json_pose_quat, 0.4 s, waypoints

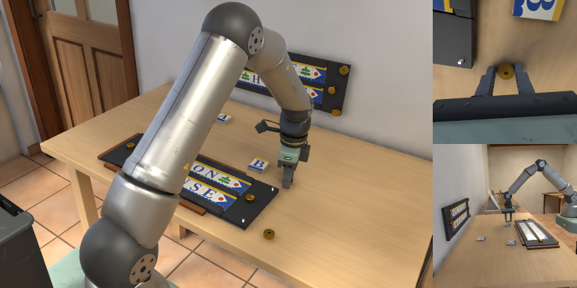R 583 -28 874, 0 0 -100, 96 27 0, 32. Base. Camera -206 -361 1512, 69 50 -53, 59 -81 0
{"arm": {"position": [0.583, -0.028, 0.874], "rotation": [0.000, 0.605, 0.796, 0.002], "gripper": 0.032}, "base": [0.000, 0.000, 0.000]}

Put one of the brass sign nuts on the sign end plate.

{"arm": {"position": [0.583, -0.028, 0.879], "gripper": 0.000}}
